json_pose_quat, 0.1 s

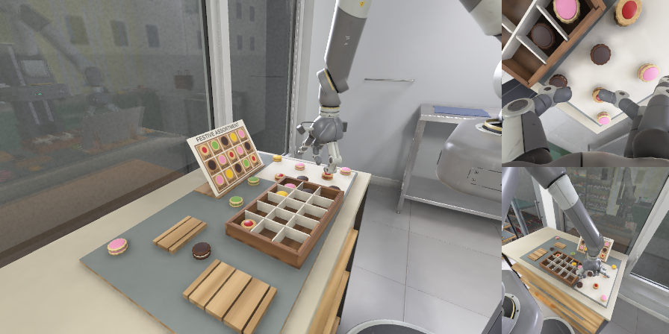R 476 -32 76, 0 1 -100, 81 -58 0, 43, tips 0 -34 158, 30 125 157, 0 32 160, -30 123 158. Base. Camera 123 677 414, 64 -65 -41, -72 -69 -1
{"arm": {"position": [0.476, -0.032, 0.076], "rotation": [0.003, -0.889, -0.458, -0.001], "gripper": 0.043, "thumb": [0.000, -0.034, 0.158], "index": [0.030, 0.125, 0.157], "middle": [0.000, 0.032, 0.160], "ring": [-0.030, 0.123, 0.158]}, "base": [0.000, 0.000, 0.000]}

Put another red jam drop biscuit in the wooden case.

{"arm": {"position": [0.481, -0.075, 0.067], "rotation": [0.001, -0.889, -0.458, -0.001], "ring": [-0.030, 0.124, 0.158]}}
